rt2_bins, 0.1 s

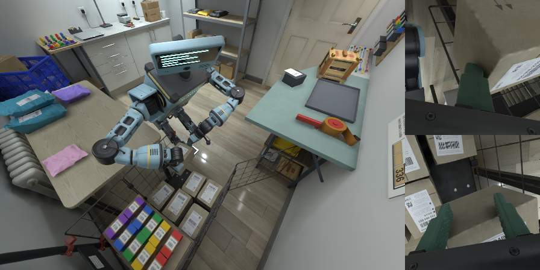R 337 -373 657, -33 -10 -94, -94 -9 33, 54. L 305 -177 661, -39 -48 -79, 8 -87 49, 0. Base. Camera 760 -565 1490, -41 49 -77, 78 62 -2

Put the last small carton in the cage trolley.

0 126 128 111 128 128 128 131 126 128 112 128 130 130 254 128 128 128
